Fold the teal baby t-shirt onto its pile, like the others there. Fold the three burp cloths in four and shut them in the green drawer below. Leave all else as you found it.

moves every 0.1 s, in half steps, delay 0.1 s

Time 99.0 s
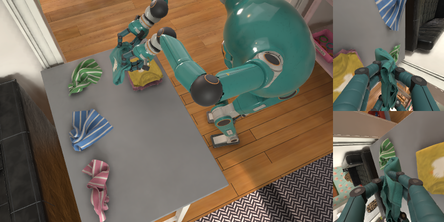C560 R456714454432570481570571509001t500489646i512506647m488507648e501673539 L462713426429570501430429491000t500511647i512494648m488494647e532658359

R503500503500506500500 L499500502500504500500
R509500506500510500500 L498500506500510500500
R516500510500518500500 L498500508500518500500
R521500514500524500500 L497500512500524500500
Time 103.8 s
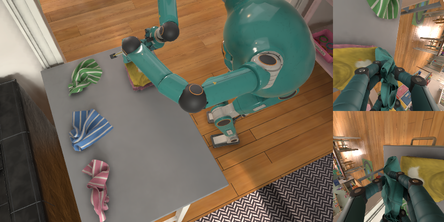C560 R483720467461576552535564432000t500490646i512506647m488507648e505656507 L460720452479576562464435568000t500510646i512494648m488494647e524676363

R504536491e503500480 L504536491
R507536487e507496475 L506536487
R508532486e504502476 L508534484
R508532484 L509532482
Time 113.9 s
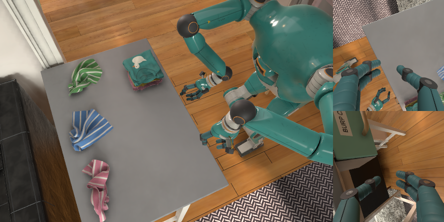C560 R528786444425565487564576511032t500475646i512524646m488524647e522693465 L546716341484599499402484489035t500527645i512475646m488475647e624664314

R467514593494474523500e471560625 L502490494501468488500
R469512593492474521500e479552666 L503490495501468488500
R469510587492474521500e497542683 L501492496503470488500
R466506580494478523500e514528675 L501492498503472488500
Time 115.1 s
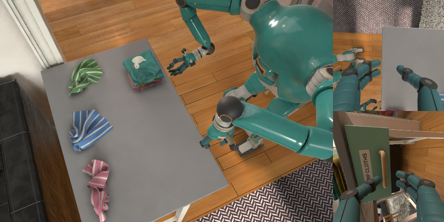C560 R511786481413531461528595513032t500475646i512524646m488524647e526707528 L547712339500600500409500459035t500527645i512475646m488475647e617662317

hold
R500500500
hold
hold
L498502499
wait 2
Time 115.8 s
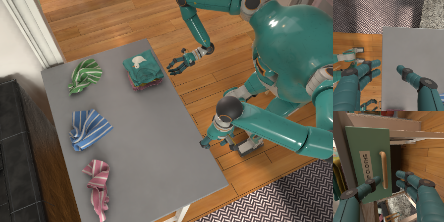C560 R510786481413531461528595513032t500475646i512524646m488524647e526707528 L547712339500600500409500459035t500527645i512475646m488475647e616662317

hold
R494500498
R486502496e506500510
R477502494e509498519
R471504492e511498521 L499500502
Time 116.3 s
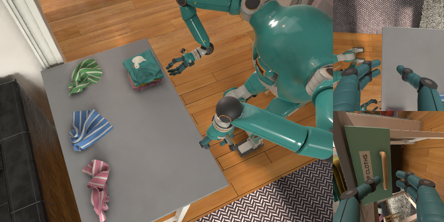C560 R508786480413531461528595513032t500475646i512524646m488524647e527706530 L547712339500600500409500459035t500527645i512475646m488475647e616662317

R472504490e509498519
R471504492e510500517
R479502494e507500512
R486500496e506500510
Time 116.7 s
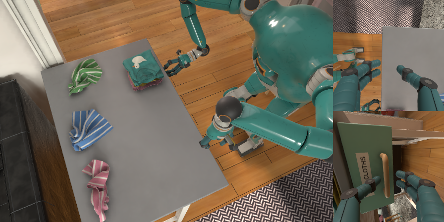C560 R502787478413531461528595513032t500475646i512524646m488524647e529706534 L547712340500600500409500459035t500527645i512475646m488475647e616662317

R494500498e506504508
R498500499e501500502
hold
hold
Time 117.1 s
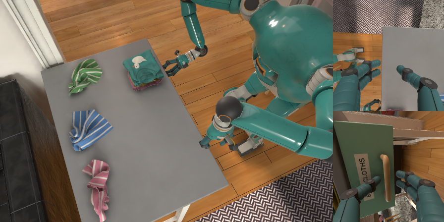C560 R501787478413531461528595513032t500475646i512524646m488524647e529706534 L547712340500600500409500459035t500527645i512475646m488475647e616662317

Rt500505500i500496500m500496500
Rt500506500i500495500m500495500
Rt500506500m500495500
Rt500506500i500495500m500495500
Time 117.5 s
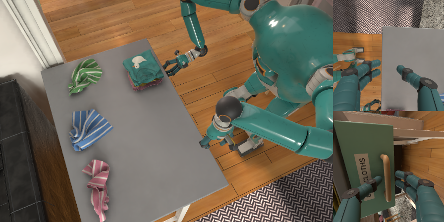C560 R501787478413531461528595513024t500479646i512521646m488521647e529706534 L547712340500600500409500459035t500527645i512475646m488475647e616662317

Rt500506500i500495500m500495500
Rt500506500i500495500m500495500
Rt500506500i500495500m500495500
Rt500506500i500495500m500495500
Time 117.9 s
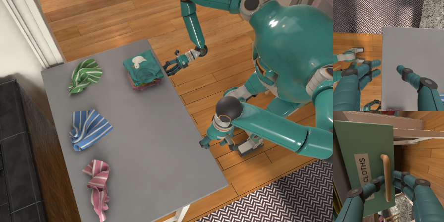C560 R501787478413531461528595513012t500486646i512515647m488515647e529706534 L547712340500600500409500459035t500527645i512475646m488475647e616662317

Rt500500499i500495500m500495500
Rt500499499i500495500m500495500
Ri500495500m500495500
Ri500495500m500495500
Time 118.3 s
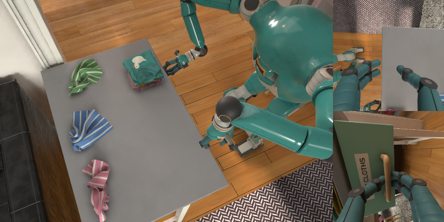C560 R501787478413531461528595513006t500486646i512510647m488509647e529706534 L547712340500600500409500459035t500527645i512475646m488475647e616662317

Rt500501500i500499500m500499500
Rt500511496i500494497m500493497
Rt500520491i500487493m500487493
Rt500525486i500482490m500482490
Rt500521488
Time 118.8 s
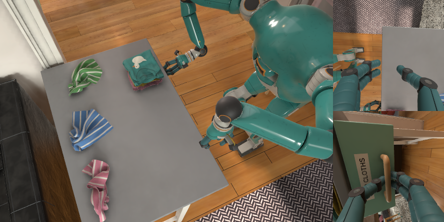C560 R501787478413531461528595513000t500494643i512504645m488503645e529706534 L547712340500600500409500459035t500527645i512475646m488475647e616662317

Rt500516491i500486493m500486493
Rt500516491
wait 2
R511500505
R520500509e510506515
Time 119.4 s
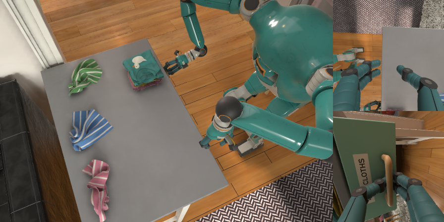C560 R501787478413531461528595513000t500496642i512501644m488501644e529706534 L547712340500600500409500459035t500527645i512475646m488475647e616662317

R533502515e518514525
R543502518e521514530
R548500521e525516531
R550500522t500517490m500487493
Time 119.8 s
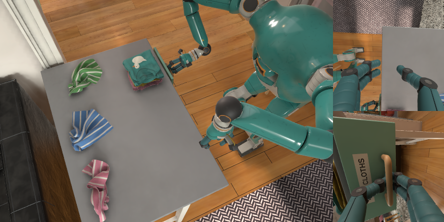C560 R508787481413531461528595513000t500496642i512501644m488501644e533709540 L546712340500600500409500459035t500527645i512475646m488475647e616662317

R550500522
R552500522
R552500522
R552500522e523518523
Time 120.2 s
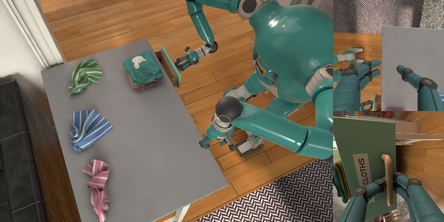C560 R518787486413531461528595513000t500496642i512501644m488501644e536712543 L546712340500600500409500459035t500527645i512475646m488475647e616662317

R552500522e525518523
R552500522e525518523
R550500522e525518521
R550500522e524518519
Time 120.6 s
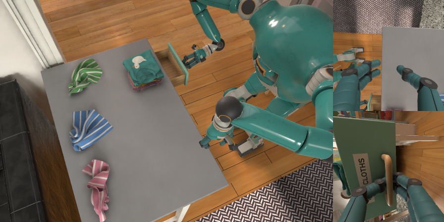C560 R528787490413531461528595513000t500496642i512501644m488501644e541715548 L547712340500600500409500459035t500527645i512475646m488475647e616662317

R548500521
R543500518
R534500513e521514514
R525502509e521510516
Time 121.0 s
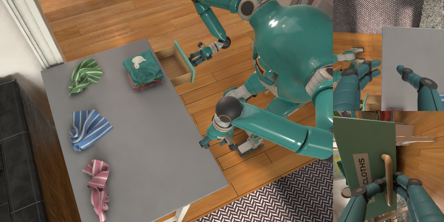C560 R536787494413531461528595513000t500497642i512501644m488501644e545718551 L546712340500600500409500459035t500527645i512475646m488475647e616662317

Ri500487493
hold
R504500501
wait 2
R510500503
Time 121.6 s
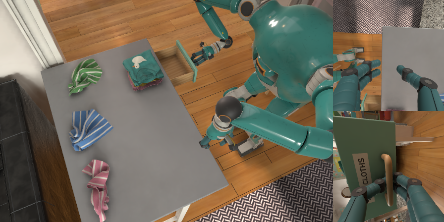C560 R537787494413531461528595513000t500497642i512501644m488501644e546718552 L547712340500600500409500459035t500527645i512475646m488475647e616662317

R517500507
R520500509
R522500510
R523500508
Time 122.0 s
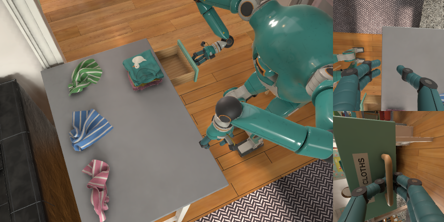C560 R540787495413531461528595513000t500497642i512501644m488501644e548719553 L547712340500600500409500459035t500527645i512475646m488475647e616662317

R523500508
R521500508e518508511
R521500508e519504515
R515500506
